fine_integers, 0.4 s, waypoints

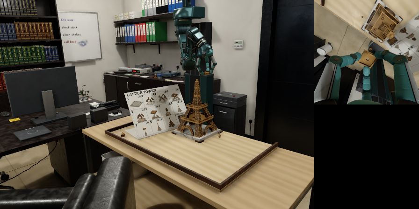R 337 410 395, -16 5 -99, 3 -100 -6, 39, tips 0 -24 152, 28 16 152, -24 14 152. Base. Camera 1550 1257 594, -66 -71 -26, -72 69 -4
33736,40959,39470,-30756,-474,2455,3927,0,-2406,15196,2753,1589,15190,-2421,1398,15191,0,0,0

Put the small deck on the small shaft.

39865,39693,41001,-31230,861,493,2424,0,-2164,15099,1545,1385,14832,-1237,1207,14803,-11,0,-6
